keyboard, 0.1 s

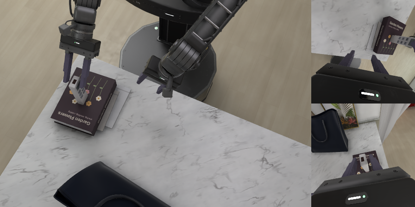R -256 926 473, -24 71 -67, -94 0 33, 45. L -18 958 475, -35 93 13, -87 -37 31, 62. Camera 1122, 0 92 39, 100 0 0

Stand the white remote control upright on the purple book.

R> d3 r13 w8 z9 L> x1
